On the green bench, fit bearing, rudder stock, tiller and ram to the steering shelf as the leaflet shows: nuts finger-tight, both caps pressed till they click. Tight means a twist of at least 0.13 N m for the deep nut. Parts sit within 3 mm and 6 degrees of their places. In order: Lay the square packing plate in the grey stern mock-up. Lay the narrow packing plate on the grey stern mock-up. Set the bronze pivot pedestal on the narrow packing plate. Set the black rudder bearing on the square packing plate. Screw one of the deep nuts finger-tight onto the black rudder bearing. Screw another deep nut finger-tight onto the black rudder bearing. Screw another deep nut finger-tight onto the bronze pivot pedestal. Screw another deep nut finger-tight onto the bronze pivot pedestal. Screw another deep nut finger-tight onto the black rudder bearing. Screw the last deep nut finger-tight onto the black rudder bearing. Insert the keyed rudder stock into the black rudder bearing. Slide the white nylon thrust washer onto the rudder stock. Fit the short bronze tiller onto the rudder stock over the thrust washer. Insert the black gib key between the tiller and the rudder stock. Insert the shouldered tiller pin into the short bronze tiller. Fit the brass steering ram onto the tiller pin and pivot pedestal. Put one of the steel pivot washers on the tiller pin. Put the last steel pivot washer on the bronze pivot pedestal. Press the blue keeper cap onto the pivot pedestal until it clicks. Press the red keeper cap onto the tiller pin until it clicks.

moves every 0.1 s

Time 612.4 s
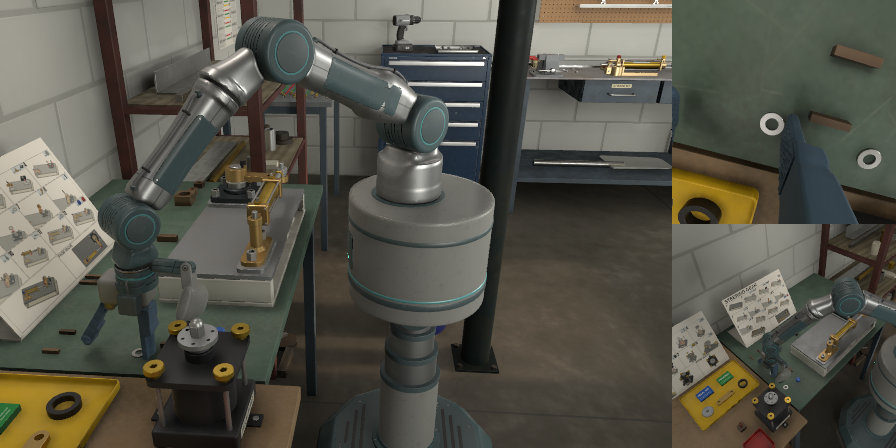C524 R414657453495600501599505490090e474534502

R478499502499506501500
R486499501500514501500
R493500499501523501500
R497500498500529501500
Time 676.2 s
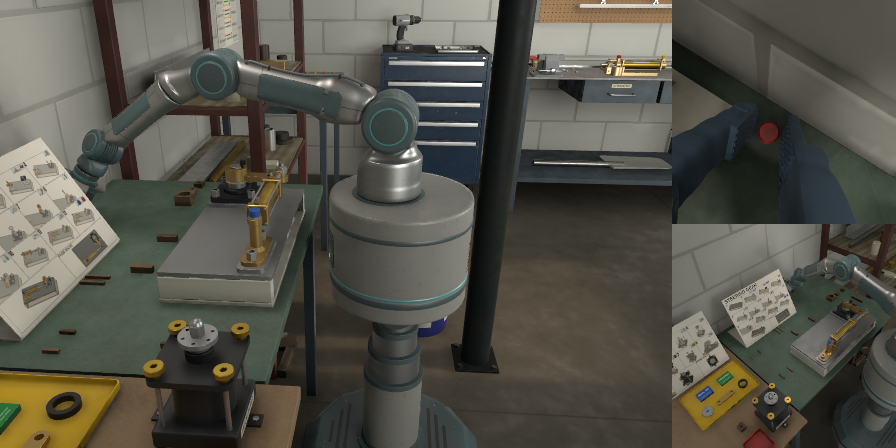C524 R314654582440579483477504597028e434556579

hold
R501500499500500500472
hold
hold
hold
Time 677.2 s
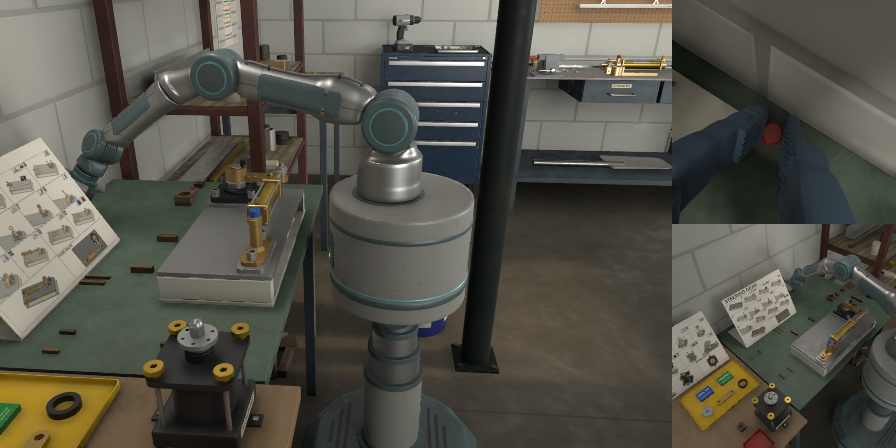C524 R313654582440579483477504597019e434556579

R512486502
R516478504
R520476504500498500500
R528469502500489500500
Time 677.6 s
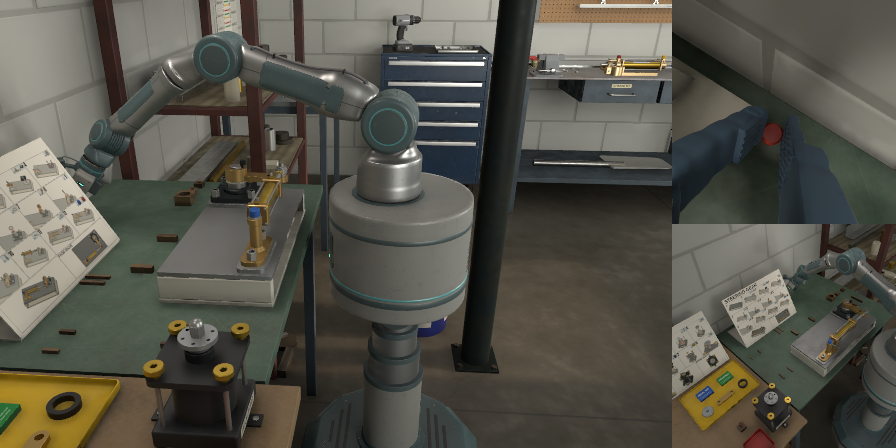C524 R318648584440578483477504597019e437544580

R536462500500479499500
R541457499500474499500
R544456498499471499500
R545455498499470499500
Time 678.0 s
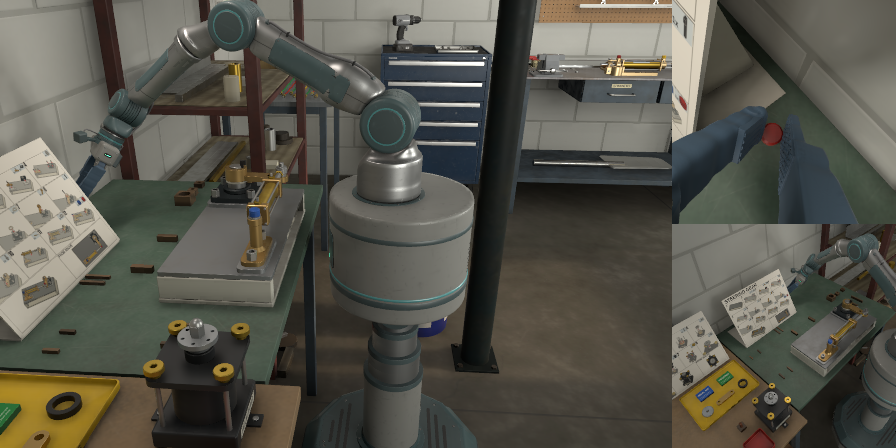C524 R336630583450578464444503583019e447528586

R545455499500470499500
R546456499500470499500
R548458499499469499500
R551463500499466499500
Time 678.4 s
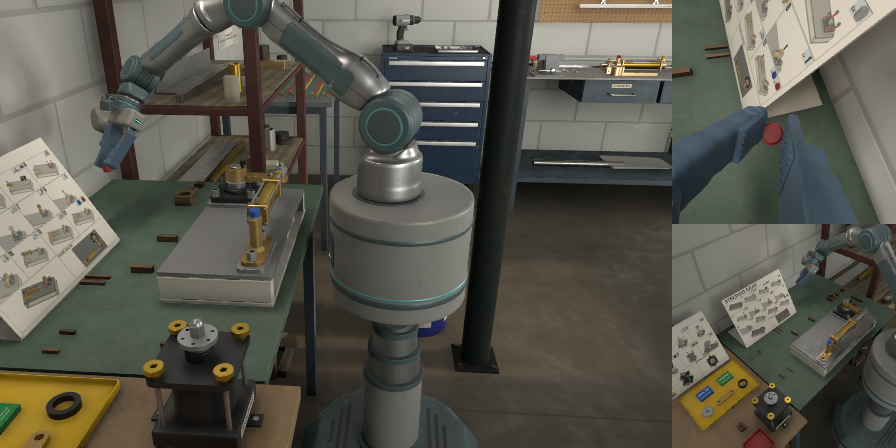C524 R355612583470579446414502551019e455517590

R556469501500464499500
R561477502500461499500
R564485502500459499500
R565493502500458499500
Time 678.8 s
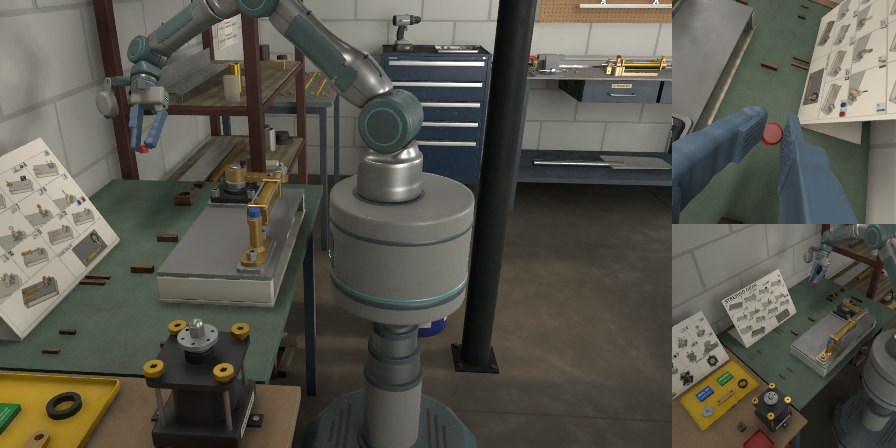C524 R380602584503579439400501497019e460512591

R566497503500457498500
R566498504500457498500
R566499505500457499500
R565498506500457499500
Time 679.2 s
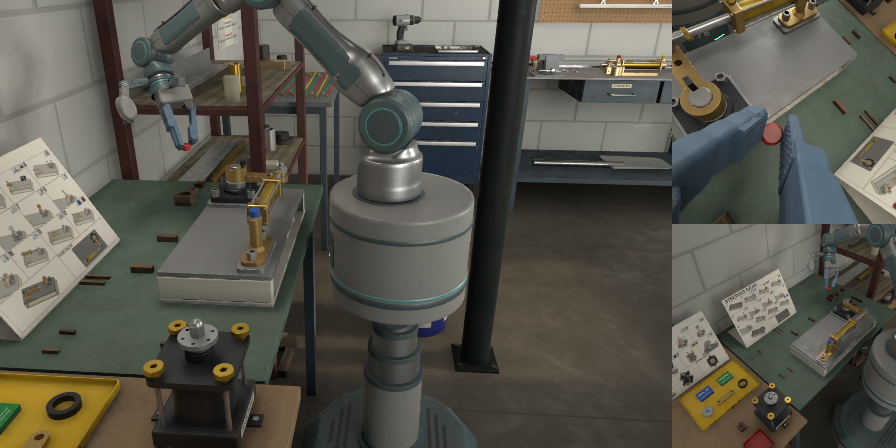C524 R405602586534579449416501445019e464507587

R564499507501457499500
R563502507501458499500
R562505507501458499500
R560509507501458499500
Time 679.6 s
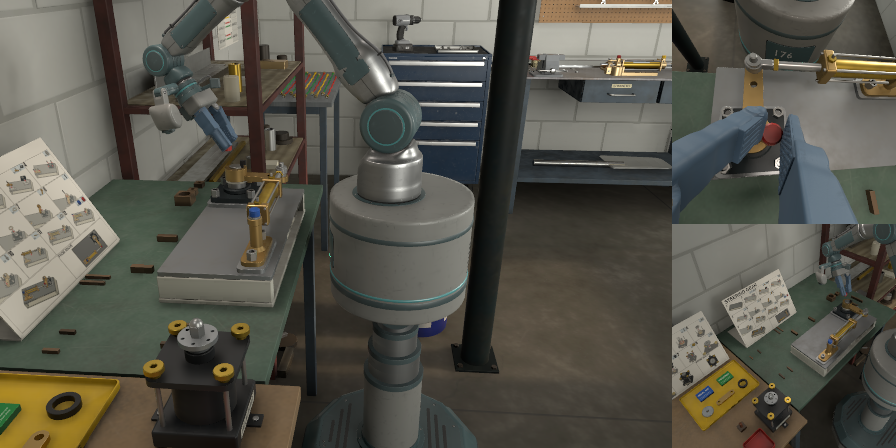C524 R435603589559579484472501404019e473497579

R556512507501460500500
R545512506500468500500
R532509505500477500500
R517505503500488500500
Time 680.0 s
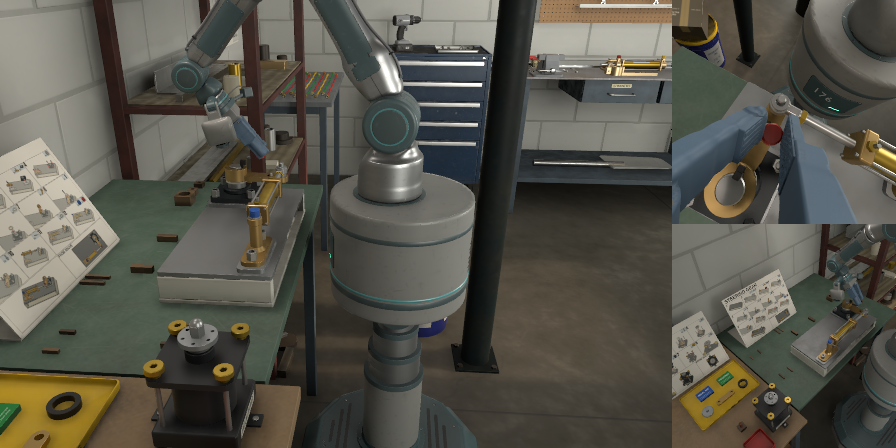C524 R455608591559579513520501402019e483490571

hold
hold
hold
R513500502
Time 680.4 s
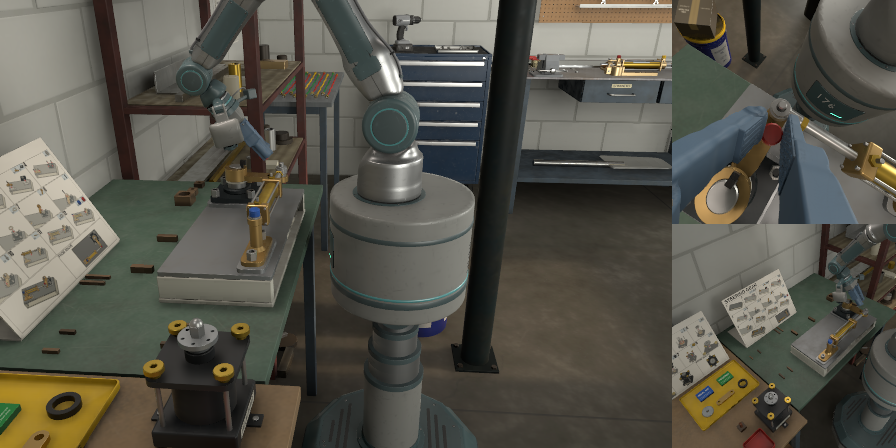C524 R456609591559579515523501403019e483490571

R524500503
R527501503
R523502503
R513502502
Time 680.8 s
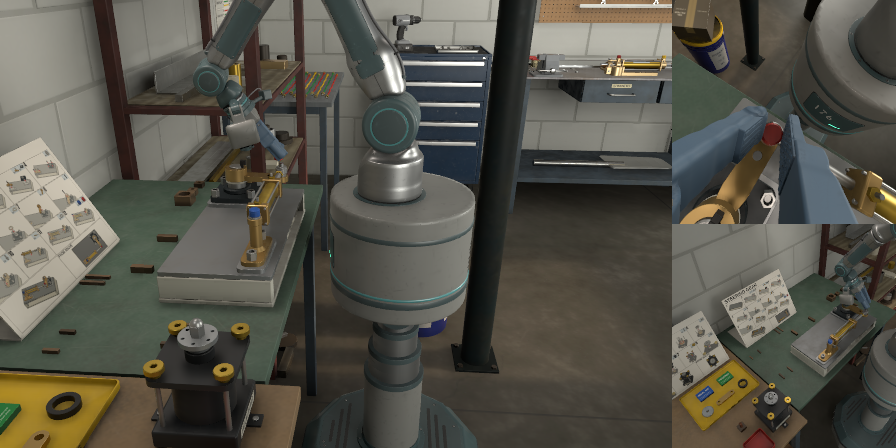C524 R466610593559579515523501403019e489487571

R504500500
hold
hold
R501501500
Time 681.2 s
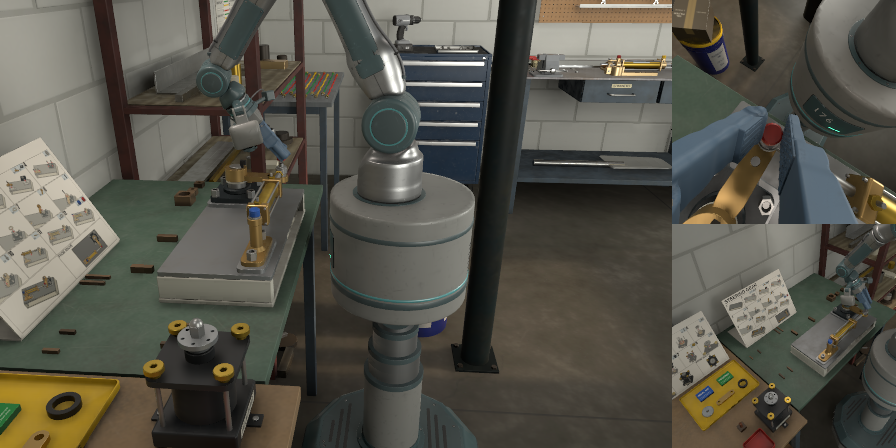C524 R467610593559579515523501403019e489487571

R501503500
R501504500
R501504499
R502504499
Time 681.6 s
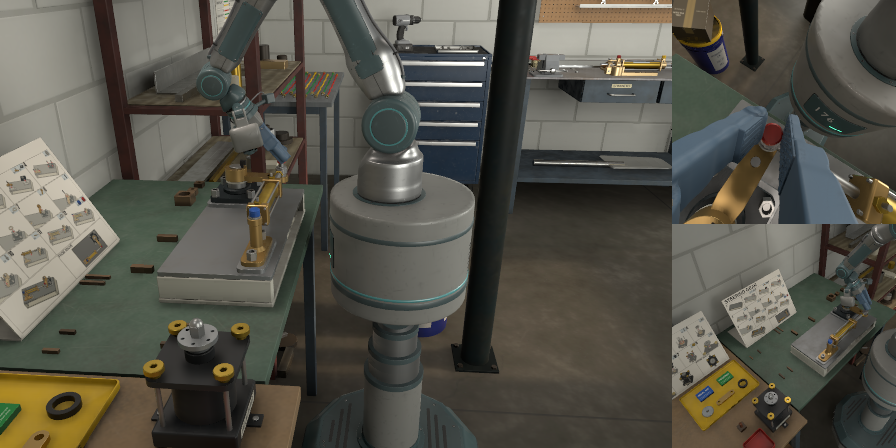C524 R467612593559579515523501403019e488488571

R501504500
R501504500
R501504500
R502504500501499500500
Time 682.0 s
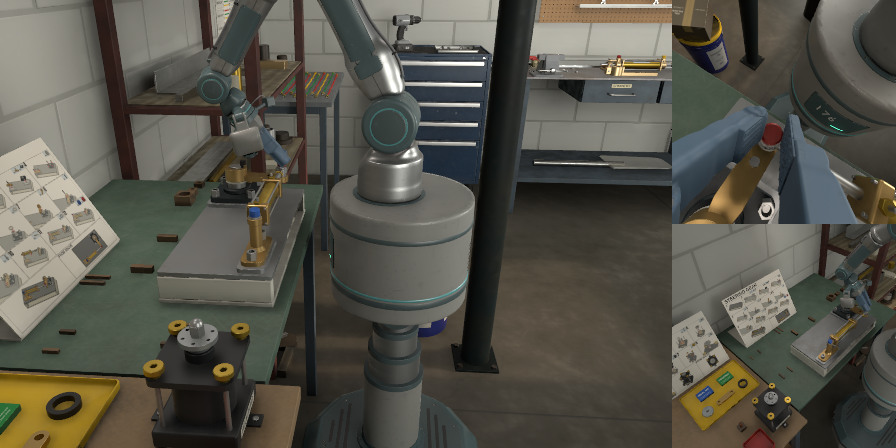C524 R467614593559579515523501403019e486488572

R501504500
hold
hold
R501501500500500500510
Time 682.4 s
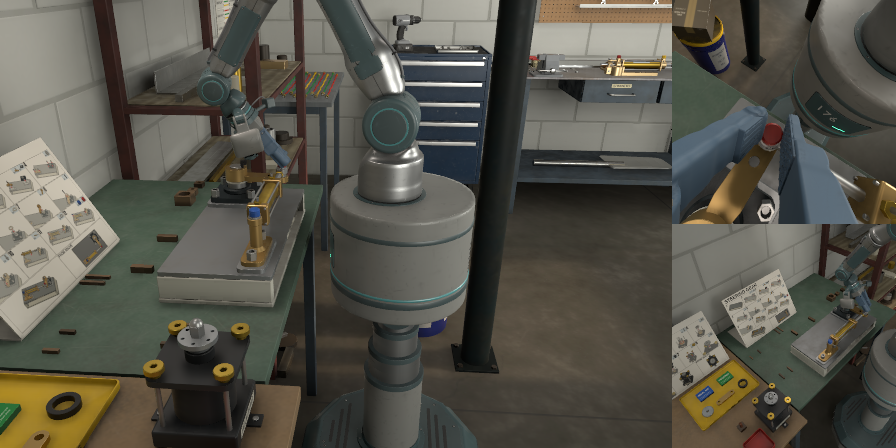C524 R467615593559579516523502403019e486489571

R501499500
hold
R502499500
hold
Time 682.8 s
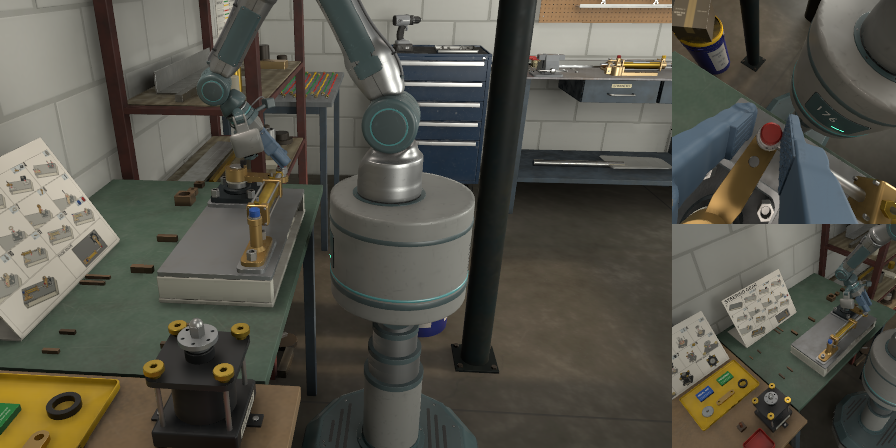C524 R467615592559579516523502403029e486489571

hold
hold
hold
R501484499
R499469499500497501500
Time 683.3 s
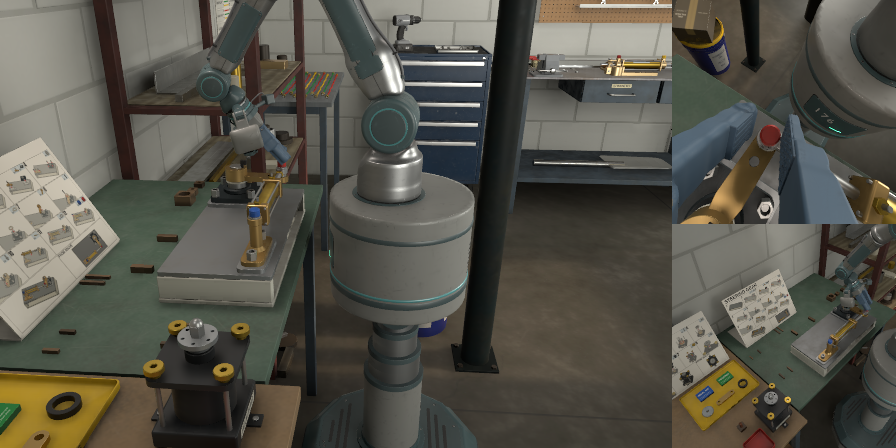C524 R467610592559579516524502403029e488487571

R490461502497483508500
R480462505493469515540
R475470506489462517540
R472483506486459517540
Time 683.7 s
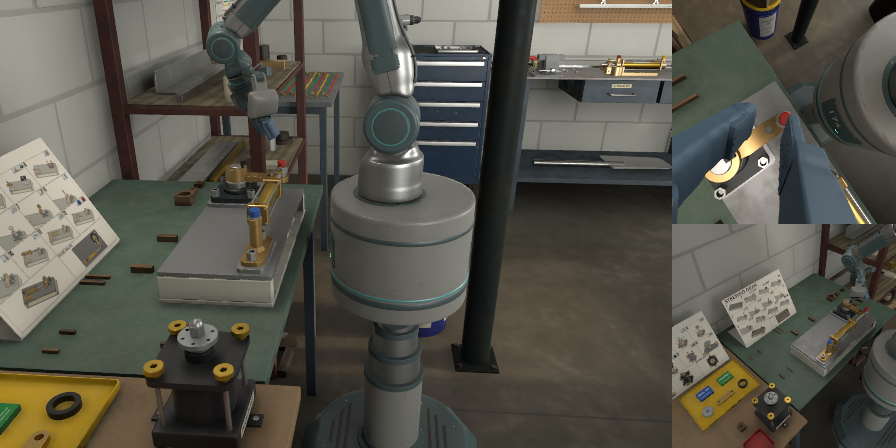C524 R458596594530592526565501424037e510480566

R472501505483459515540
R474518504482460512537
R477537503483465509500
R481549502485470506500
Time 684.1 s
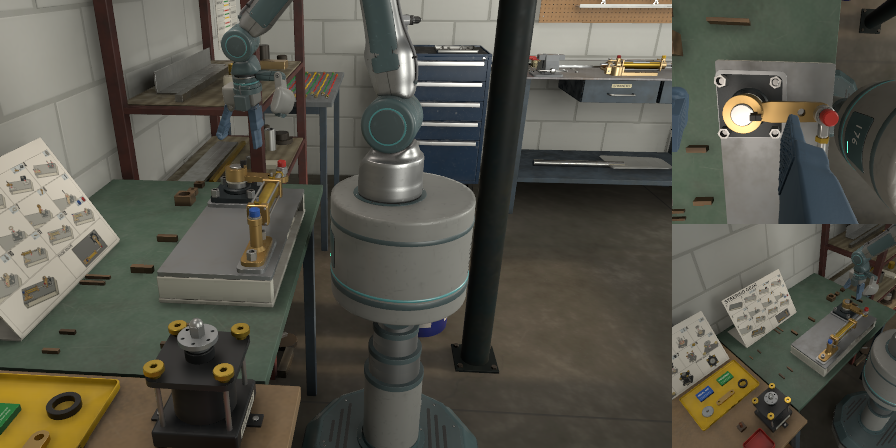C524 R447607596503599511596500471084e514479568

R487546501488477503500
R492534500491484502500
R497517499495492502500
R501505499
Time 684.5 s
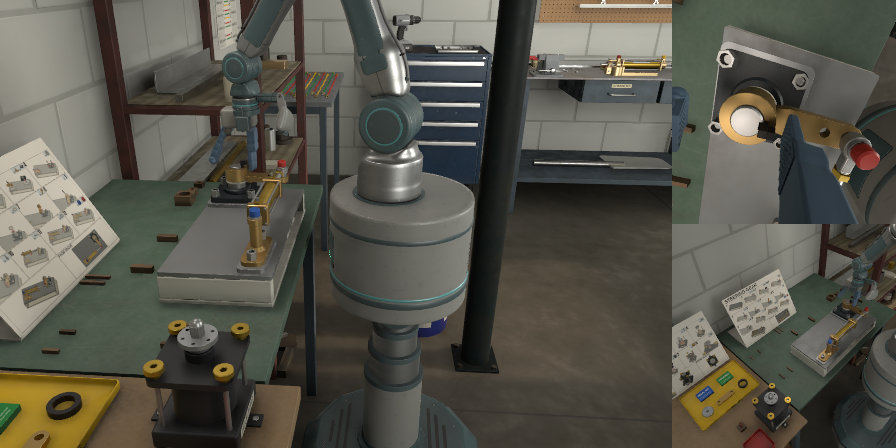C524 R443619597500600500600500491084e502482574

hold
R500499499500500500500
hold
R500500500
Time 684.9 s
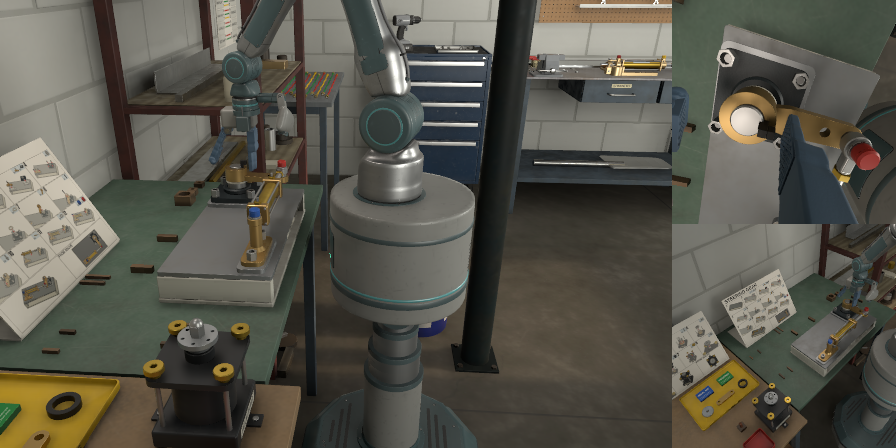C524 R443619596500600500600500491084e501483574

R498503500
R496506500
R495505499
R495501499
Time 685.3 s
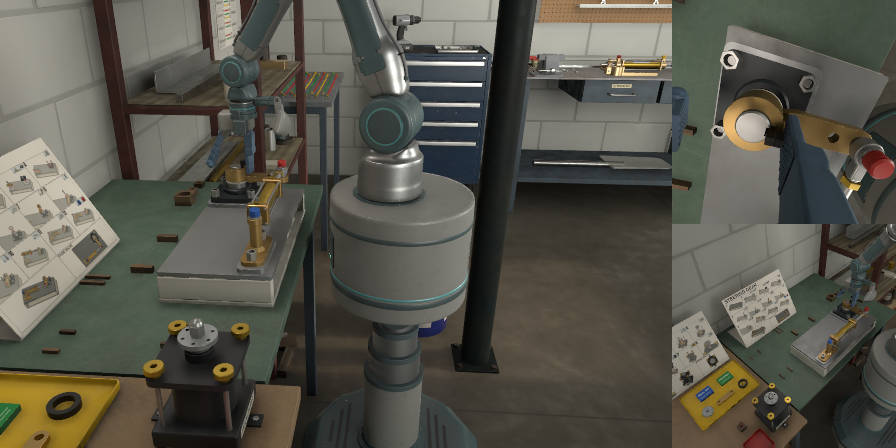C524 R441621597500600500600500491084e498484575

R495498500
R493498501
R490498501
R489498501
